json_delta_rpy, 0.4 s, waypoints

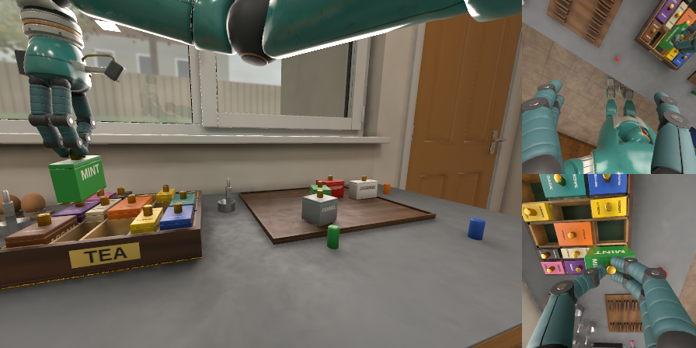R 596 -85 198, 4 -3 -100, -87 49 -5, 3, tips 0 -11 145, 12 10 146, -12 9 146. L 486 145 416, 0 0 -100, 0 -100 0, 126, tips 0 75 145, 12 -74 147, -12 -74 147. Base. Head -46 9. Camera 165 -66 204, 69 -71 -16, -72 -70 0

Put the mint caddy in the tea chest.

{"right": {"position": {"x": 5.5, "y": 9.7, "z": -20.5}, "rotation": {"roll": 0.0, "pitch": -0.5, "yaw": -0.2}, "grip": 0.00, "thumb": {"thumb_x": 0.0, "thumb_y": 8.8, "thumb_z": -3.9}, "index": {"index_x": 0.0, "index_y": -7.1, "index_z": -2.6}, "middle": {"middle_x": 0.0, "middle_y": -6.2, "middle_z": -2.4}}, "left": {"position": {"x": -0.2, "y": -0.2, "z": 0.1}}, "base": {"forward": -0.1, "left": 0.0, "turn_left": 0.0}}
